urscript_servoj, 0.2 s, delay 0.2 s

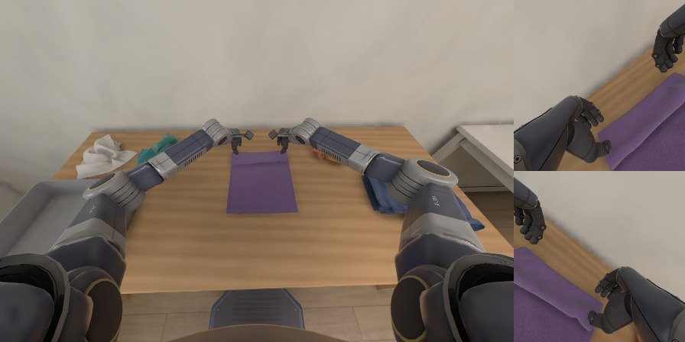R joints 29 73 -91 67 50 -45 45, 674 -112 882, 9 10 -99, 99 12 10, 35, tips 15 22 124, 21 72 126, 4 71 126, -13 73 122, -27 74 110. L joints 24 66 -78 67 38 -54 44, 671 86 882, 9 -9 -99, -99 10 -10, 35, tips 15 -22 125, 21 -72 125, 4 -71 126, -13 -73 122, -28 -74 110. Torso joints 573. Base. Head 0 52. Camera 110 0 1427, 62 0 -79, 0 -100 0
servoj([0.4994, 1.2795, -1.5799, 1.1663, 0.8677, -0.7936, 0.7891]) # right
rq_move(163) # right
set_thumb([0.015, 0.022, 0.124]) # right
set_index([0.021, 0.072, 0.126]) # right
set_middle([0.004, 0.071, 0.126]) # right
set_ring([-0.013, 0.073, 0.122]) # right
set_little([-0.027, 0.074, 0.110]) # right
servoj([0.4222, 1.1444, -1.3698, 1.1723, 0.6713, -0.9348, 0.7729]) # left
rq_move(162) # left
set_thumb([0.015, -0.022, 0.125]) # left
set_index([0.021, -0.072, 0.125]) # left
set_middle([0.004, -0.071, 0.126]) # left
set_ring([-0.013, -0.073, 0.122]) # left
set_little([-0.028, -0.074, 0.110]) # left
set_torso([0.573])
set_base([0.000, 0.000, 0.0000])
set_head([-0.0016, 0.9021])

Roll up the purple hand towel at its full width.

servoj([0.3650, 1.2765, -1.5733, 0.9053, 1.0508, -0.7546, 0.6020]) # right
rq_move(155) # right
set_thumb([0.015, 0.021, 0.124]) # right
set_middle([0.004, 0.072, 0.126]) # right
set_ring([-0.013, 0.072, 0.122]) # right
set_little([-0.027, 0.076, 0.110]) # right
servoj([0.3081, 1.1571, -1.3398, 0.9389, 0.7988, -0.8875, 0.6396]) # left
rq_move(156) # left
set_thumb([0.015, -0.021, 0.124]) # left
set_middle([0.004, -0.073, 0.126]) # left
set_ring([-0.013, -0.072, 0.122]) # left
set_little([-0.028, -0.075, 0.110]) # left
set_head([0.0005, 0.9022])
